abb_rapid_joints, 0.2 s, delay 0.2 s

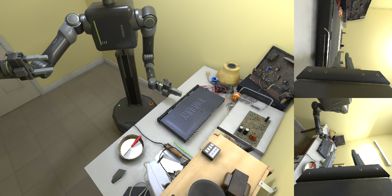R joints 56 36 69 127 -110 44, 550 -209 502, -34 93 -15, 7 18 98, 55. L joints -19 -4 104 -91 -55 2, 377 412 94, 49 87 -8, 6 6 100, 14. Torso joints 744. Camera 1127 253 846, -70 -6 -72, 0 100 -9
T_ROB_R: MoveAbsJ [56.1,35.6,69.4,126.8,-109.9,44.1], vmax, fine, tool0;
T_ROB_R: g_MoveTo 54.8;
T_ROB_L: MoveAbsJ [-19.0,-4.5,103.5,-91.1,-54.6,1.6], vmax, fine, tool0;
T_ROB_L: g_MoveTo 13.8;
Set_torso [743.9];

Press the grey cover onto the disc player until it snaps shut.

T_ROB_R: MoveAbsJ [56.2,35.6,69.3,126.8,-109.9,44.0], vmax, fine, tool0;
T_ROB_L: MoveAbsJ [-10.8,6.6,111.6,-51.5,-68.6,-24.4], vmax, fine, tool0;
T_ROB_L: g_MoveTo 0.0;
